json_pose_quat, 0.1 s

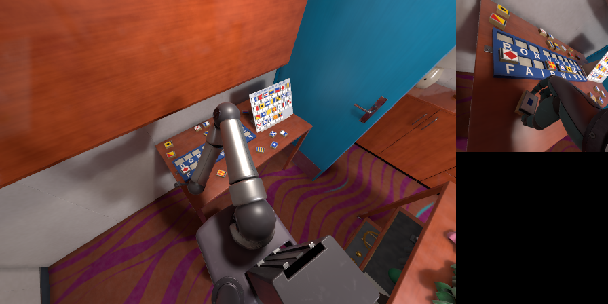R 435 68 38, 0 0 -100, 89 -47 0, 33, tips 14 14 124, 15 80 125, 6 44 65, -10 41 58, -21 41 52. Base. Camera 7 118 900, 52 -29 -81, -48 -88 0
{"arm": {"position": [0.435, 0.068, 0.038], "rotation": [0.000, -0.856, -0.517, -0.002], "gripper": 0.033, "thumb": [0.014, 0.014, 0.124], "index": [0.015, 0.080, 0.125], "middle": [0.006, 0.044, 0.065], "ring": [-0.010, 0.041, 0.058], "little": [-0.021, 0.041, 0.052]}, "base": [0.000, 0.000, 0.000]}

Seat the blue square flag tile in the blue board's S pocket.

{"arm": {"position": [0.449, 0.038, 0.071], "rotation": [0.002, -0.871, -0.492, -0.005], "gripper": 0.018, "thumb": [0.015, 0.028, 0.122], "index": [0.016, 0.067, 0.124], "middle": [0.006, 0.044, 0.063], "ring": [-0.010, 0.041, 0.057]}}
